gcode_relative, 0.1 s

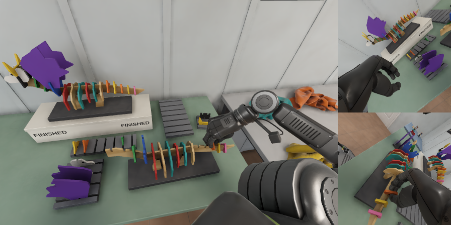R 223 -413 935, 18 -3 -98, 45 89 5, 6, tips 13 35 124, 25 56 124, 9 57 126, -10 43 56, -22 42 50. L 446 202 1103, 5 -3 -100, -76 64 -6, 12, tips 15 -33 124, 24 -60 126, 6 -60 125, -10 -40 66, -22 -39 59. Base. Head -40 41. Camera 68 -56 1408, 55 -48 -68, -65 -76 2

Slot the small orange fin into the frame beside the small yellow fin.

T1 G91 G1 X-0.3 Y-0.3 Z0.5 A0.0 B0.0 C0.0 S14.8
T1 M100 (thumb) 1.0 0.2 -0.1
T1 M100 (middle) -1.8 -1.2 0.8
T1 M100 (ring) 0.0 -1.0 1.0
T1 M100 (little) 0.0 1.0 0.0
